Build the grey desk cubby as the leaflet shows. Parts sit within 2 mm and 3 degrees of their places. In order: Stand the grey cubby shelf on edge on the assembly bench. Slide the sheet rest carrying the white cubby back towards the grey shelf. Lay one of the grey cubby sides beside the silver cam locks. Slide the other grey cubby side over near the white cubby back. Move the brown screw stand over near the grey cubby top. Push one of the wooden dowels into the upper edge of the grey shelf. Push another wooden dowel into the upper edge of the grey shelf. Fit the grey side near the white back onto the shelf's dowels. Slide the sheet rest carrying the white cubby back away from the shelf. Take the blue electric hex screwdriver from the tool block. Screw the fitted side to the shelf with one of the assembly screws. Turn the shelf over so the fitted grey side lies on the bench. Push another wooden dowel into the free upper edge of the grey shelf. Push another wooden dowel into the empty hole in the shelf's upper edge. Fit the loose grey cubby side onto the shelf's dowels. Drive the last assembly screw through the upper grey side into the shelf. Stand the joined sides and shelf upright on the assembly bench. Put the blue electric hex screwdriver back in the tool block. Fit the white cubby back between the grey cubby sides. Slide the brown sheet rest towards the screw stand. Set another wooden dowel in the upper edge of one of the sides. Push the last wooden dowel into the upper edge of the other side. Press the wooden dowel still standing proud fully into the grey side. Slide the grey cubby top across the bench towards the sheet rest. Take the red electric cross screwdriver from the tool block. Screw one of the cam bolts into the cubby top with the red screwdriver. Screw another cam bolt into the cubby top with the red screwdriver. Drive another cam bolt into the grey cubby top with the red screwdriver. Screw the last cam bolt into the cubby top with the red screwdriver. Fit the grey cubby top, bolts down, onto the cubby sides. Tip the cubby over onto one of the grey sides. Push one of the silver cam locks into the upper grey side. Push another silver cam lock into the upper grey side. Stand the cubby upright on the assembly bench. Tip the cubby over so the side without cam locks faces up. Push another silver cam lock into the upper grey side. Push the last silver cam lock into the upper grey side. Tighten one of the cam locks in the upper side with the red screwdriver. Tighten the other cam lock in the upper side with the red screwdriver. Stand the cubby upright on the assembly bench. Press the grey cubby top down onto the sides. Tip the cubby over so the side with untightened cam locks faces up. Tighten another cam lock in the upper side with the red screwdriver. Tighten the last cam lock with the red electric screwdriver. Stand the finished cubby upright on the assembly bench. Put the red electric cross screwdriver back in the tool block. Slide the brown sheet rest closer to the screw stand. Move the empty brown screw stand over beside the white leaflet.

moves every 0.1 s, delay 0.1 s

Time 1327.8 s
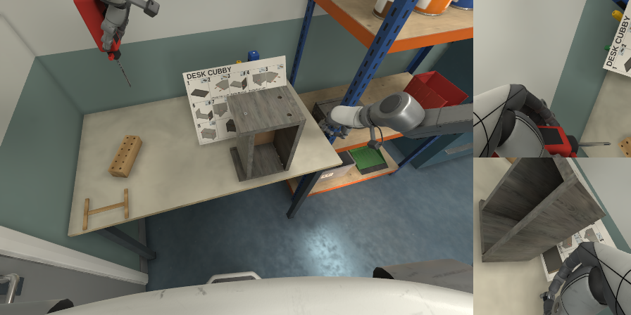C556 R582645372513596525415497553002t518538622i519564624m507548570r489546562e640542296 L427568377447585495505498400035t514476634i525424636m506424635r489425631e394492299 E495556

R486459478497479504500 Lt515449475
R486459479497480504500 Lt515449475
R485459480498480503500 Lt515449475
R482459482500480502500 Lt515449475
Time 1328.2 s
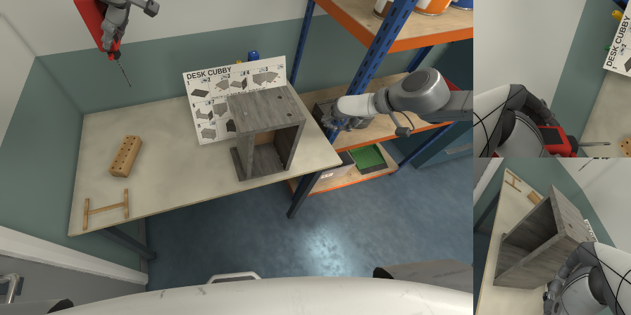C556 R576628364502597524404495527002t518538622i519564624m507548570r489546562e644537288 L427568377447585495505498400035t514476634i525424636m506424635r489425631e394492299 E495556

R479458486501480502500 Lt515449475
R477458489503480501500 Lt515449475
R475459493505480500500 Lt515449475
R473460495506481499500 Lt515449475
